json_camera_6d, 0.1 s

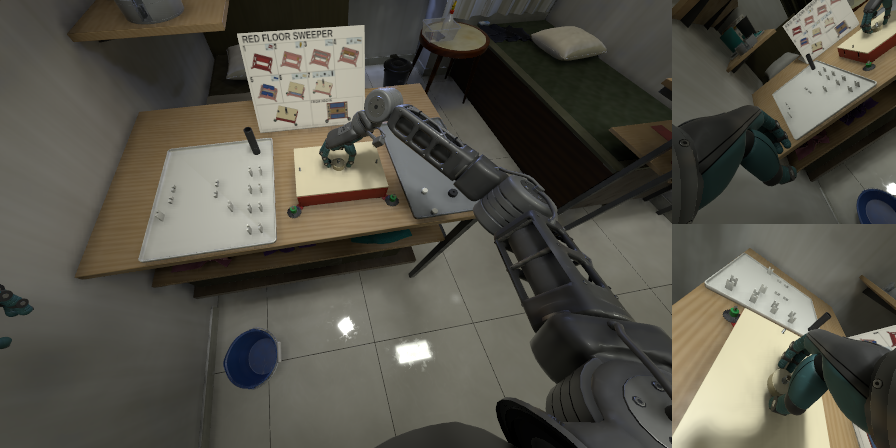R 8 -193 706, 0 45 89, -99 -12 6, 47, tips 15 16 124, 25 77 125, 6 78 126, -10 41 58. L -491 152 333, -1 47 88, 13 87 -47, 28, tips 15 -25 125, 24 -69 126, 7 -69 126, -10 -40 66. Base. Head -25 61. Camera 1445, 0 -48 -88
{"right": {"position": [0.008, -0.193, 0.706], "rotation": [-0.130, 0.886, -0.445, -0.992, -0.115, 0.060], "gripper": 0.047, "thumb": [0.015, 0.016, 0.124], "index": [0.025, 0.077, 0.125], "middle": [0.006, 0.078, 0.126], "ring": [-0.010, 0.041, 0.058]}, "left": {"position": [-0.491, 0.152, 0.333], "rotation": [0.992, -0.109, 0.070, 0.129, 0.874, -0.468], "gripper": 0.028, "thumb": [0.015, -0.025, 0.125], "index": [0.024, -0.069, 0.126], "middle": [0.007, -0.069, 0.126], "ring": [-0.010, -0.040, 0.066]}, "base": [0.000, 0.000, 0.000], "head": [-0.434, 1.071]}

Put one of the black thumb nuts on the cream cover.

{"right": {"position": [0.008, -0.193, 0.705], "rotation": [-0.130, 0.886, -0.446, -0.992, -0.115, 0.060], "gripper": 0.049, "thumb": [0.015, 0.015, 0.124], "index": [0.024, 0.079, 0.125], "middle": [0.006, 0.080, 0.125], "ring": [-0.010, 0.041, 0.063]}, "left": {"position": [-0.491, 0.152, 0.333], "rotation": [0.992, -0.109, 0.070, 0.129, 0.874, -0.468], "gripper": 0.029, "thumb": [0.015, -0.024, 0.125], "index": [0.024, -0.069, 0.126], "middle": [0.007, -0.069, 0.126], "ring": [-0.010, -0.040, 0.066]}, "base": [0.000, 0.000, 0.000], "head": [-0.432, 1.071]}
